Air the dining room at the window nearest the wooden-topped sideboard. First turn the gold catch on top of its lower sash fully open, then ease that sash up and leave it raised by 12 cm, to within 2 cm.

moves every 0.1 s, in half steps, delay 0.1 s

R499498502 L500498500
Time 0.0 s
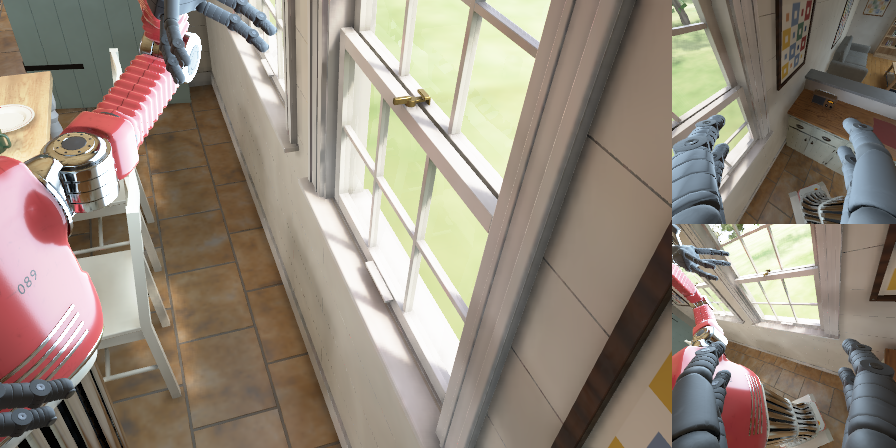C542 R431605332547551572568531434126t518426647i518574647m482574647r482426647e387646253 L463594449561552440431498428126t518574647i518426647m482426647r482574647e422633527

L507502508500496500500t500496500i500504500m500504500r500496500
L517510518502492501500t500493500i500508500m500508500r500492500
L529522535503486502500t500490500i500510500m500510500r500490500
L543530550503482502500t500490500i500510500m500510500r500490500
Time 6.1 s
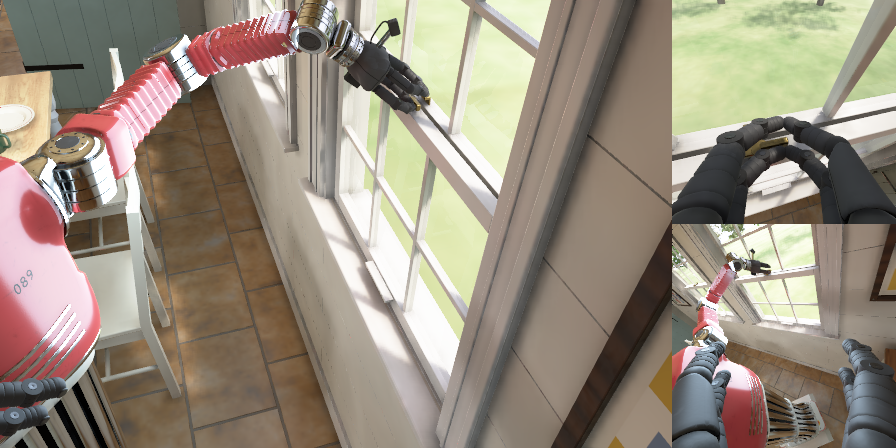C542 R429605332547551572569530434126t518426647i518574647m482574647r482426647e387646253 L541640502581559504505500400000t518505646i518493647m482496643r482508645e425640527

L485502484500504493500i500504498m500499502e475508506
L453512472500506493500m500499501r500497499e446514512
L424524468499506492500m500501500e425514513
Re502502501 L432556474500508490500t500497498e419516511
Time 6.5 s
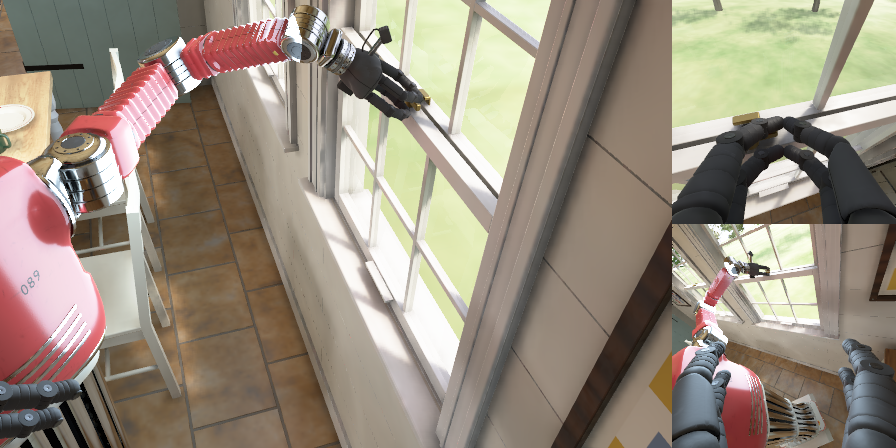C542 R432605331547551572568531434126t518426647i518574647m482574647r482426647e387646253 L536643498583556502502500400000t518505646i518493646m482493645r482507645e420641528

Re500502500 L464590485500508490500e431516505
L491612496499510492500r500497499e444516500
L501616498499512494500e457518500
L498614503500516497500t500497499m500502499e471512498
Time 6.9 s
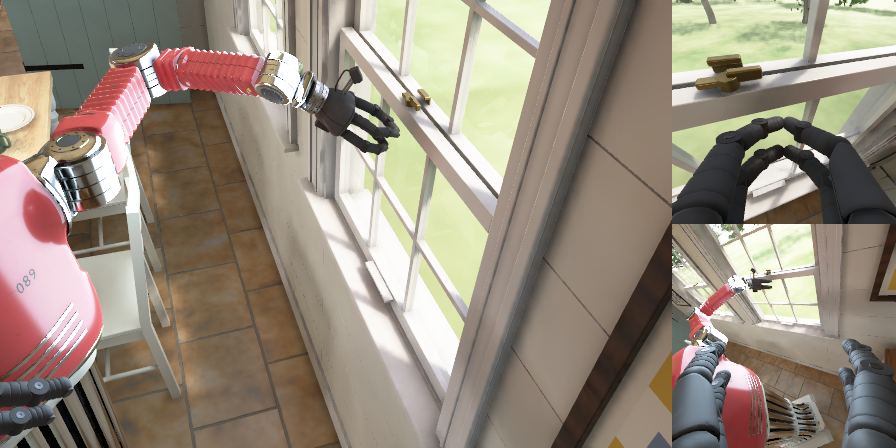C542 R431605332547551572568531434126t518426647i518574647m482574647r482426647e387647253 L529662495587550497496500400000t518505646i518493646m482493645r482507645e405644530

L492610507500520500500e477502500
L490612510500526503500t500498499e490488500
L494606508499528504500e509472502
L498574506500520503500r500497499
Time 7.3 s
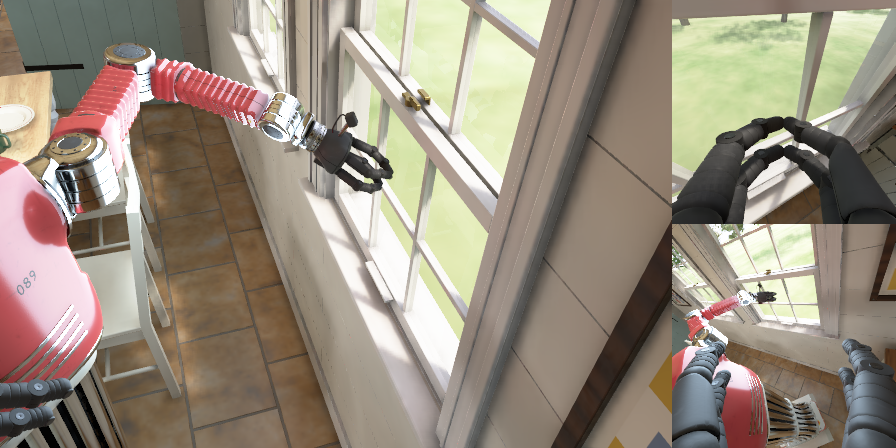C542 R430605332547551572568531434126t518426647i518574647m482574647r482426647e387647253 L528686496585550483480500402000t518506646i518493646m482493645r482507645e400645530

L498546503502512501500m500503500
L497526500500508500500
L496522502500506500500
L498524503500504500500m500503499
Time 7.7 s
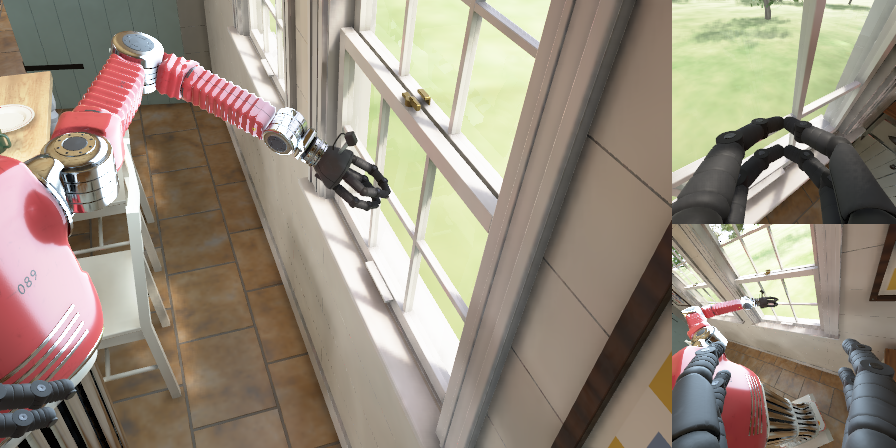C542 R431605331547551572568531434126t518426647i518574647m482574647r482426647e387647253 L527696496583550475471500404000t518506646i518493646m482494646r482507645e403640530

L498526503500504500500r500496499e513486500
L499524502500506500500e528466496
L497524500500506500500i500503499e542440494
L496534502500506500500e557440488
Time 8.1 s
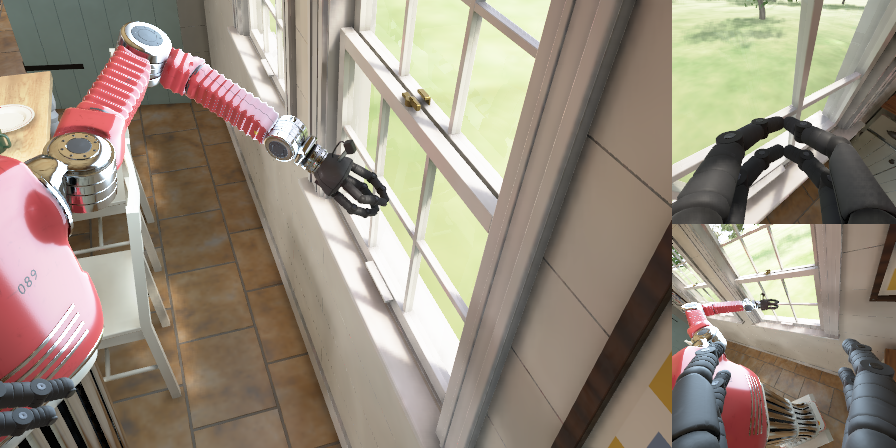C542 R431605332547551572568531434126t518426647i518574647m482574647r482426647e387647253 L527702496582550472468500405000t518506646i518493646m482494646r482507646e407635530

L496544505500508497500e560458488
L495554504500510497500e549490492
L495552504498510496500e542510494
L492568504496512495500e546528495
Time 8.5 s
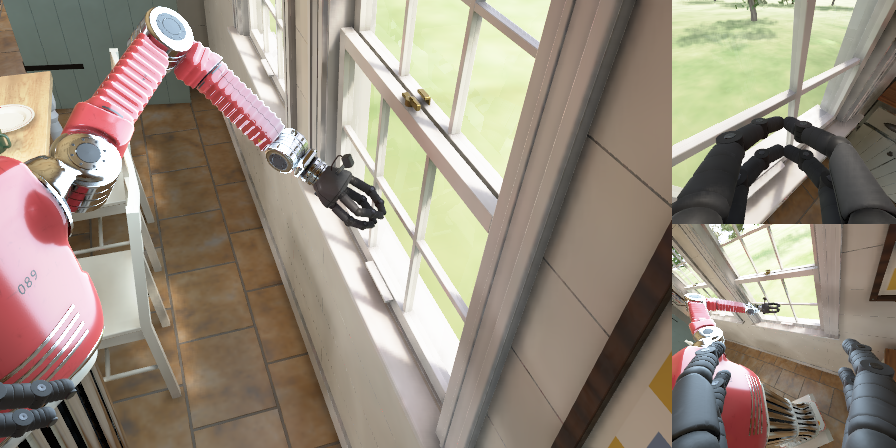C542 R431605331547551572568531434126t518426647i518574647m482574647r482426647e387647253 L526710497581549468463500407000t518506646i518493646m482494646r482507646e418627527

L490592507496512492500e562546492
L488608509496510489500e574558486
L487614510494506488500e581570479
L486612509491498486500e589580465
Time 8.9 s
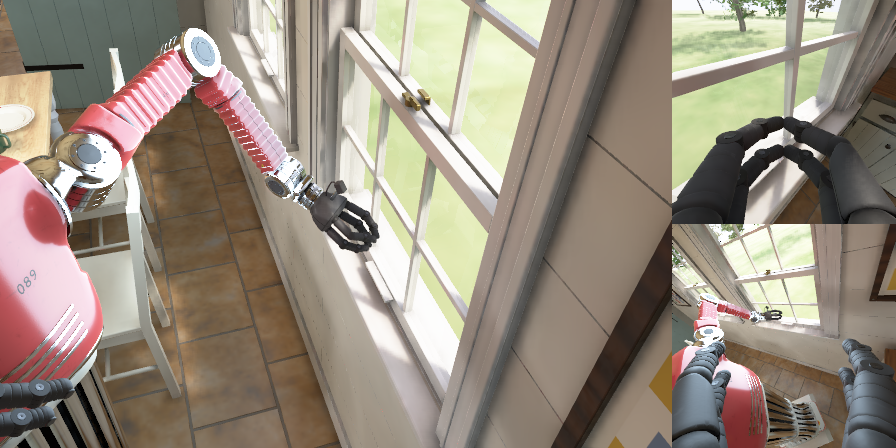C542 R431605332547551572568531434126t518426647i518574647m482574647r482426647e387647253 L524732498581542459455500411000t518506646i518493646m482494646r482507646e431635525

L483610509491490483500
L482608511493480480500
L483604512494472478500
L483594512494468478500
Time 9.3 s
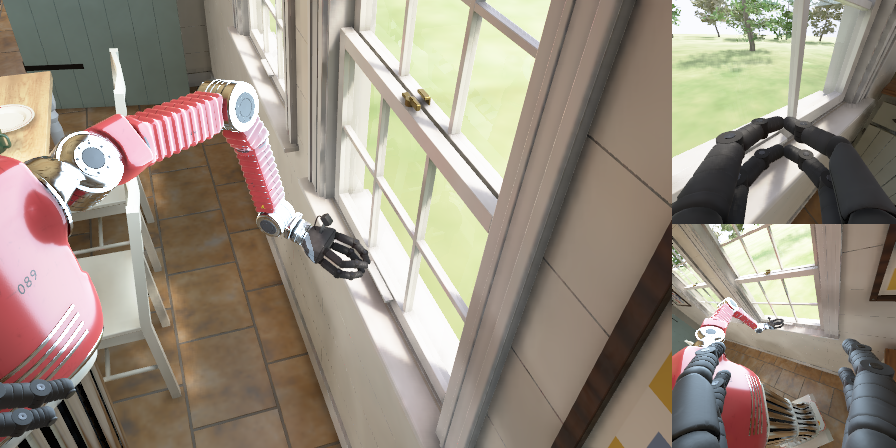C542 R431605332547551572568531434126t518426647i518574647m482574647r482426647e387647253 L521755500589529464462500407000t518506646i518493646m482494646r482507646e449654516

L484578511495470481500e509614449
L486558509496474485500t500497499e492590464
L488536509497480490500
L495518504499488494500
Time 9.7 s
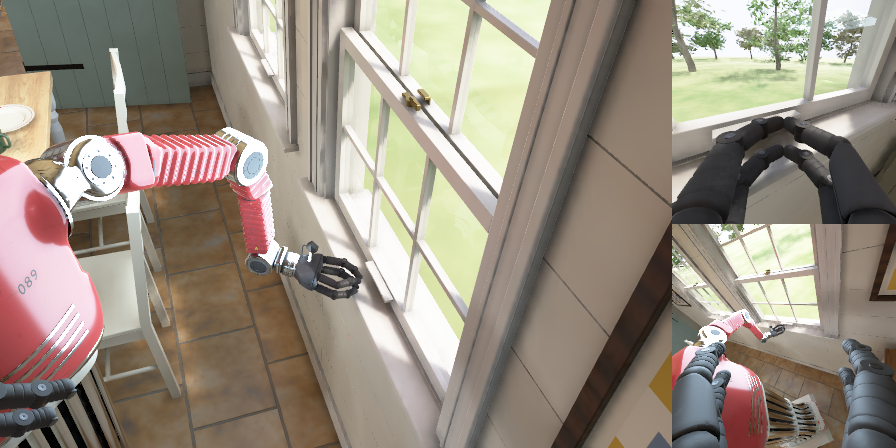C542 R431605332547551572568531434126t518426647i518574647m482574647r482426647e387647253 L518770503597516481480500402000t518506646i518493646m482494646r482507646e453678505

L499506502500494497500
hold
L500498500
hold
hold
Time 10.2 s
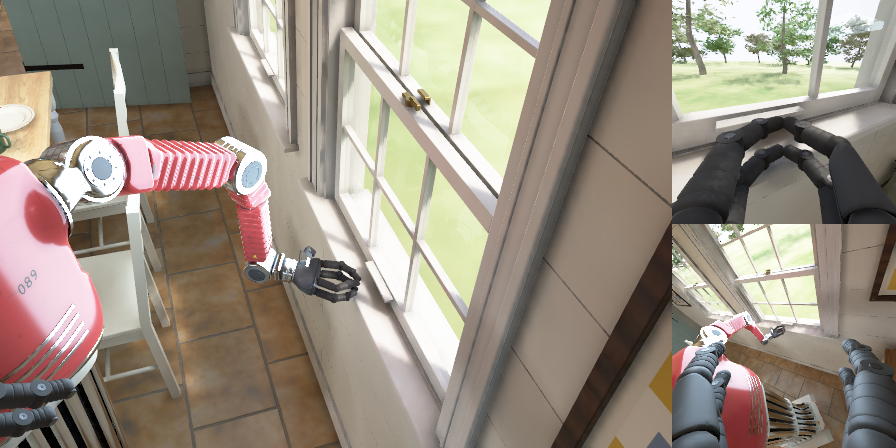C542 R431605332547551572568531434126t518426647i518574647m482574647r482426647e387647253 L518772503598514484484500401000t518506646i518493646m482494646r482507646e453682503

L503498500
L517500498
L534500495
L548500493
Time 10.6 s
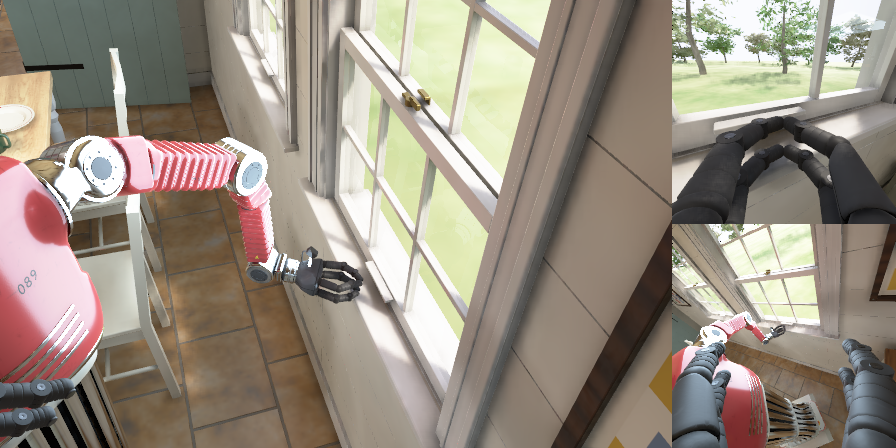C542 R431605332547551572568531434126t518426647i518574647m482574647r482426647e387647253 L520772503598514484484500401000t518506646i518493646m482494646r482507646e453682503

L550500493
L544500495
L534498495
L525496497
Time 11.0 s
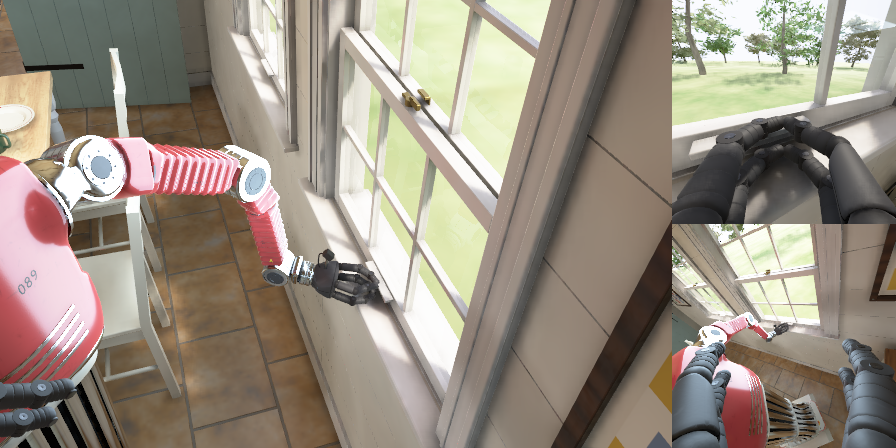C542 R431605332547551572568531434126t518426647i518574647m482574647r482426647e387647253 L529773502598514484484500401000t518506646i518493646m482494646r482507646e455685500

L520494497
L512490497
L507482498
L502476501
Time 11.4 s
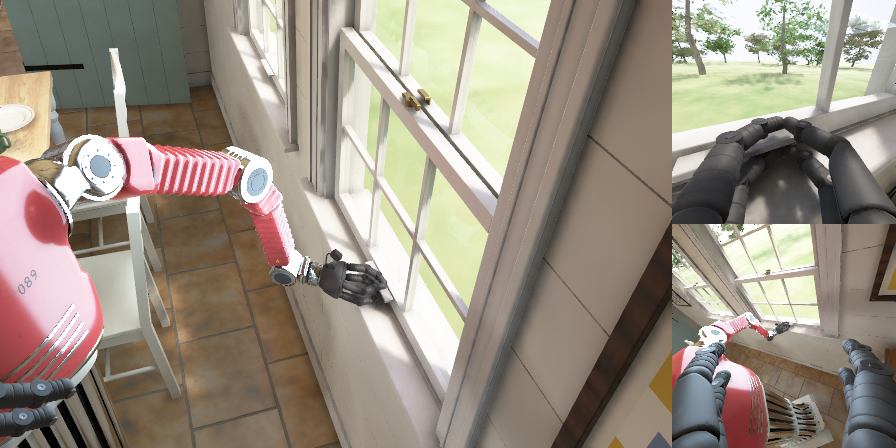C542 R431605332547551572568531434126t518426647i518574647m482574647r482426647e387647253 L534772501598514484484500401000t518506646i518493646m482494646r482507646e456685499

L502468501
L502450501
L500438503
L502430501
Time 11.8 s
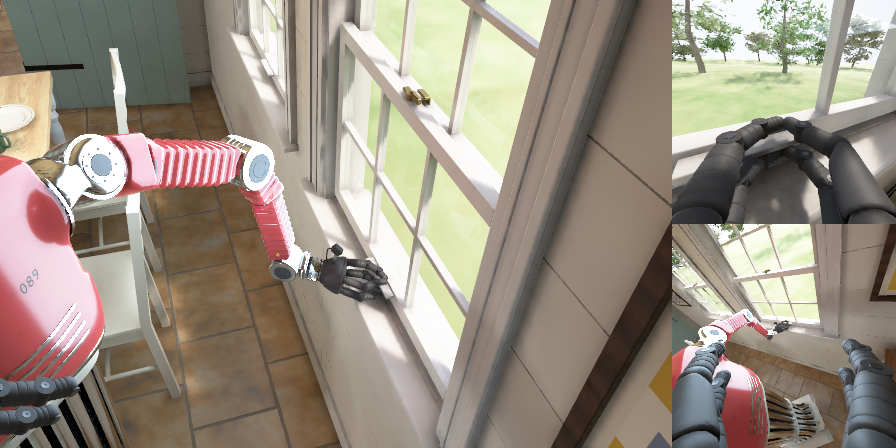C542 R431605332547551572568531434126t518426647i518574647m482574647r482426647e387647253 L534768501598515484484499401000t518506646i518493646m482493646r482507646e456679502

L500432500
L502430501
L500430500
L500430500
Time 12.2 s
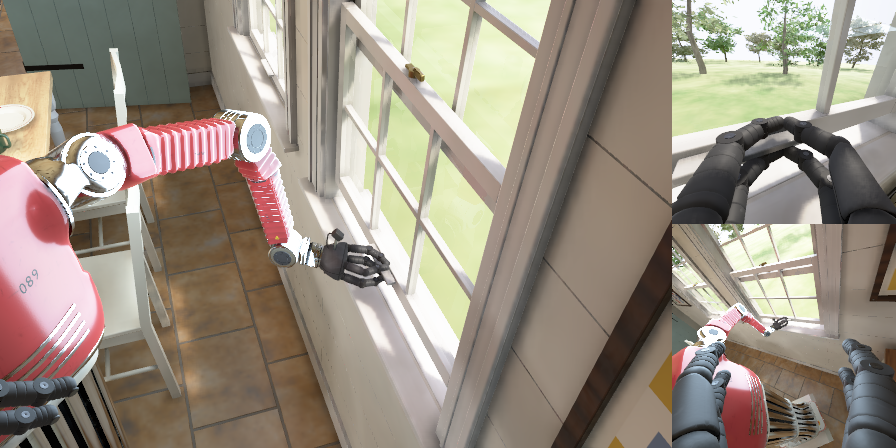C542 R431605332547551572568531434126t518426647i518574647m482574647r482426647e387647253 L534754501598514485485499401000t518506646i518493646m482494646r482507646e455667509

L500430500
L499440502
L500450500
L500470500t500498499
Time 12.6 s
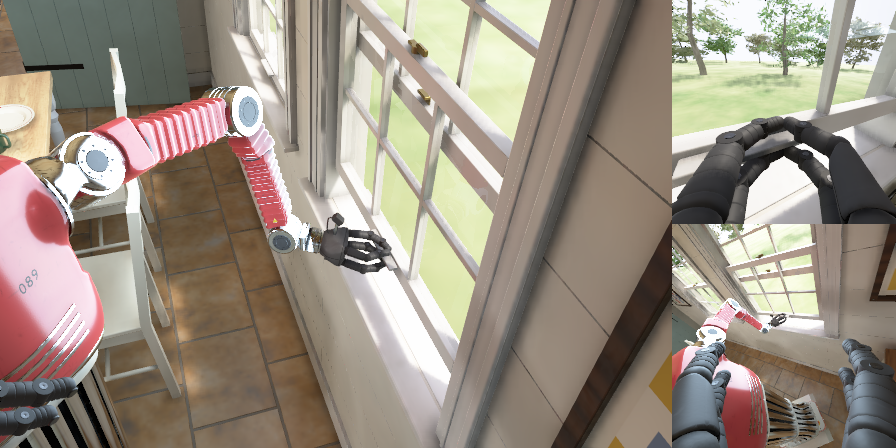C542 R431605332547551572568531434126t518426647i518574647m482574647r482426647e387647253 L534743501598514485485499401000t518506646i518493646m482494646r482507646e451657515

hold
L500492500
hold
L497494500t500498499i500502499m500502499r500497499
L488500499t500513503i500489503m500488503r500511503
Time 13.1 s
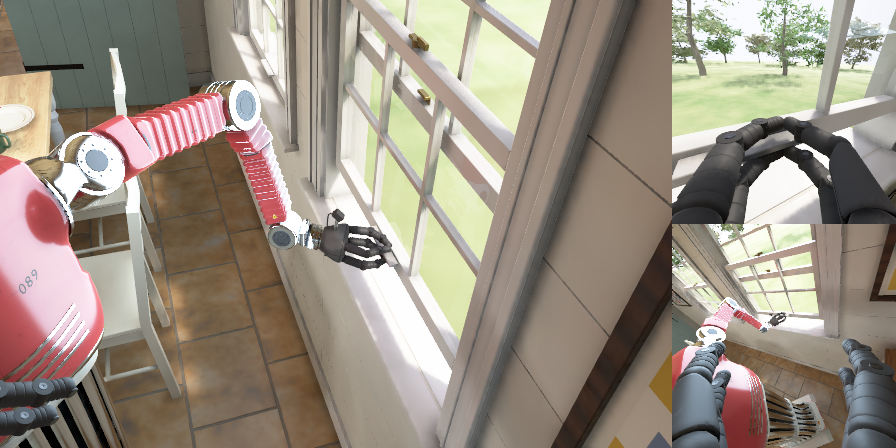C542 R431605332547551572568531434126t518426647i518574647m482574647r482426647e387647253 L534741501598514484484499401000t518506646i518493646m482494646r482507646e450655516

L476506499t500539504i500462504m500462504r500538504
L450506497t500552502i500446501m500445501r500554501
L428504496t500543498i500454498m500449497r500546498
L416498494t500525496i500473496m500469495
